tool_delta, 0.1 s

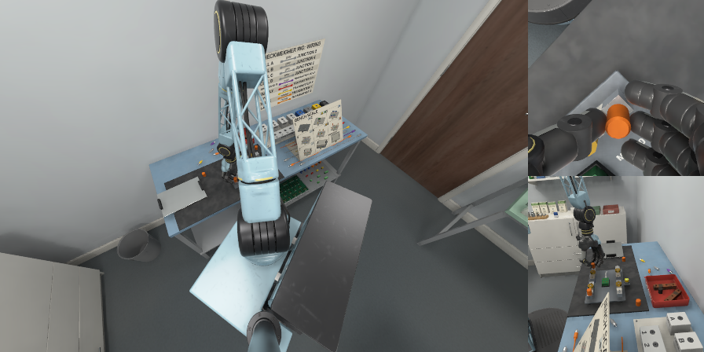R -171 877 595, 0 100 0, -97 0 26, 18, tips 0 -20 175, 30 16 177, 0 21 178, -30 17 177. Base. Camera 969, 0 82 57, 100 0 0

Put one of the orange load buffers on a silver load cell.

R500500504500500500485t500504498i500500500m500493498r500500500 B500500500
